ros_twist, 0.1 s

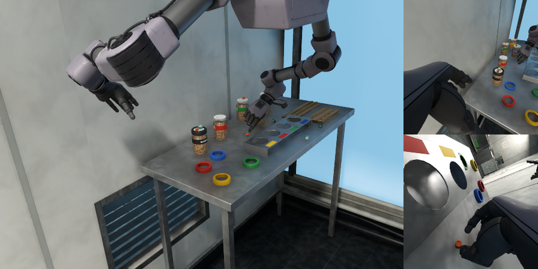R 322 -300 43, 43 17 -89, -17 98 10, 11, tips 15 28 124, 22 65 125, 5 44 74, -11 40 66, -27 38 60. L 351 331 321, -32 -38 -87, -77 64 0, 96, tips 15 12 123, 26 -105 124, 5 -106 125, -16 -106 122, -40 -102 103. Base. Camera -558 982 687, 63 -67 -39, -75 -66 -7

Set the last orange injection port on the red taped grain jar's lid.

right_twist: {linear: {x: 0.000, y: 0.000, z: 0.000}, angular: {x: 0.00, y: 0.00, z: 0.00}}
right_gripper: {position: 0.012}
right_thumb: {thumb_x: 0.000, thumb_y: 0.000, thumb_z: 0.000}
right_index: {index_x: 0.000, index_y: 0.000, index_z: 0.000}
right_middle: {middle_x: 0.000, middle_y: 0.000, middle_z: 0.000}
right_ring: {ring_x: 0.000, ring_y: 0.000, ring_z: 0.000}
right_little: {little_x: 0.000, little_y: 0.000, little_z: 0.000}
left_twist: {linear: {x: 0.000, y: 0.000, z: 0.000}, angular: {x: 0.00, y: 0.00, z: 0.00}}
left_gripper: {position: 0.096}
left_thumb: {thumb_x: 0.000, thumb_y: 0.000, thumb_z: 0.000}
left_index: {index_x: 0.000, index_y: 0.000, index_z: 0.000}
left_middle: {middle_x: 0.000, middle_y: 0.000, middle_z: 0.000}
left_ring: {ring_x: 0.000, ring_y: 0.000, ring_z: 0.000}
left_little: {little_x: 0.000, little_y: 0.000, little_z: 0.000}
cmd_vel: {linear: {x: 0.000, y: 0.000}, angular: {z: 0.00}}
